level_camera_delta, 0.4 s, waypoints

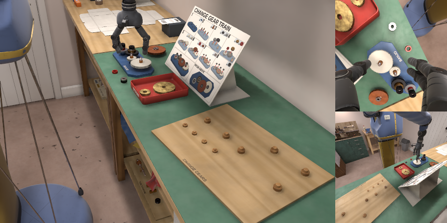R -158 599 1446, -1 100 1, -97 -1 25, 96, tips 0 -65 177, 15 53 178, -15 55 179. Base. Camera 1571, 0 54 84, 100 -1 0

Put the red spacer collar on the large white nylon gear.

R432535485499556501467t500515500i500479482m500480484 B500500500
